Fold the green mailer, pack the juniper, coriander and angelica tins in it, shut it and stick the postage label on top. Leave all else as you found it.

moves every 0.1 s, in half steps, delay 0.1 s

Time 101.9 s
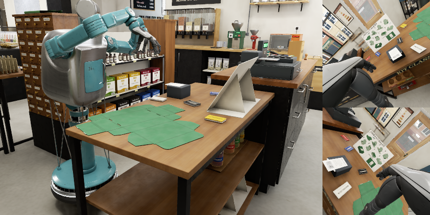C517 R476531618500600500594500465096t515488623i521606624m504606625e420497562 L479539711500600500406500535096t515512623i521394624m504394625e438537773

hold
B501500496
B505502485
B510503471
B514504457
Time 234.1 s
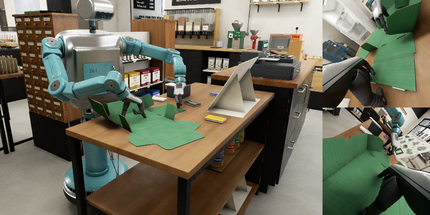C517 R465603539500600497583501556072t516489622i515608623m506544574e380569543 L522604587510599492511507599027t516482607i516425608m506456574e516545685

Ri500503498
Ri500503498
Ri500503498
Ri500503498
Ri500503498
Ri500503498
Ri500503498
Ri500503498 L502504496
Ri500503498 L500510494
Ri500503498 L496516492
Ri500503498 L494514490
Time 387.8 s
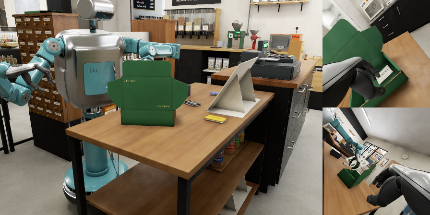C517 R380555504564576511575435513033t515523625i521571626m504571625e324576548 L473577562500600500509500600032t515476624i521430625m504429625e515532648

Lt500503501i500498501
Li500495501m500499501
R504498500498498500500
R510492500496496498500
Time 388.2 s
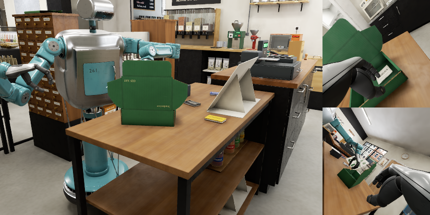C517 R380555504564576511575435513033t515523625i521571626m504571625e324576548 L473577562500600500509500600030t515475624i521431626m504430625e515532648

R516488502494494494500e498494494
R522484504490492492500e496492494
R528480506486488490500e498490490
R536474507484486488500e502486486
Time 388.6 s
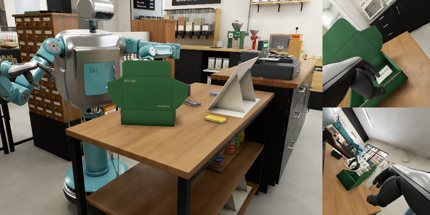C517 R382553504565575510573434517033t515523625i521571626m504571625e324575547 L473577562500600500509500600032t515476625i521430625m504430625e515532648

R542472509484484484500e502484486
R546468511482484482500e500482484
R548466513482484480500e500480484
R552464515482484478500e500478482
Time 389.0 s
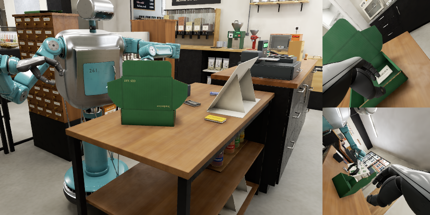C517 R390547506571570509564430532033t515523625i521571626m504571625e324571543 L473577562500600500509500600032t515476625i521430625m504430625e515532648

R554464517482484476500e500476482
R556466517484484476500e498474480
R556466515484486474500e498472480
R556468513486490474500e496470482
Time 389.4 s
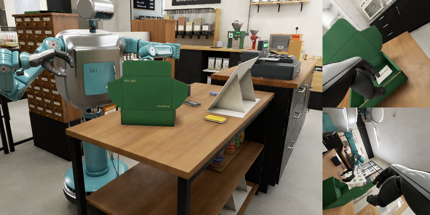C517 R403539510581558510546427550033t515523625i521571626m504571625e324566539 L473577562500600500509500600032t515476625i521430625m504430625e515532648

R556470511490494474500e494468482
R554476505492498476500e494466484
R552486497494504478500e492466486
R548494487496510480500e488464488
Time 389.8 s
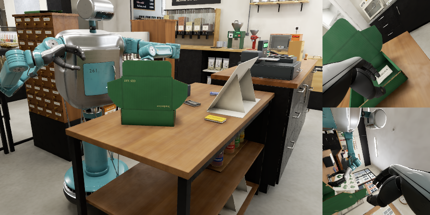C517 R415532512590543511530424558033t515523625i521571626m504571625e323559535 L473577562500600500509500600032t515476625i521430625m504430625e515532648

R544504477498518484500e484464490
R539516463498524488500e484464492
R531532450498530494500e482464494
R521548438500538500500e480464496
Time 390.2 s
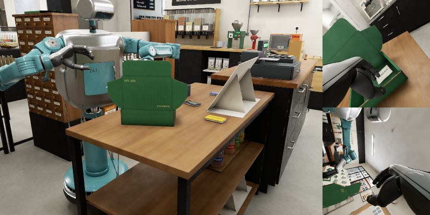C517 R425532507595532500527422557033t515523625i521571626m504571625e321552533 L473577562500600500509500600032t515476625i521430625m504430625e515532648

R509564426500544508500e476464500
R493576416494550514500e474462502
R485558412482554514500e478466502
R493516422466554511500e486474500
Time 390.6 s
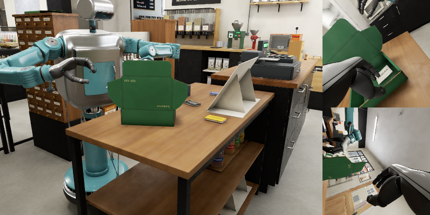C517 R428542493591535476542423548033t515523625i521571626m504571625e317544532 L473577562500600500509500600032t515476625i521430625m504430625e515532648

R503478440454550513500e494480498
R505466456450546519500e496482498
R499470468452540527500e498484498
R494482478455536535500e500486498
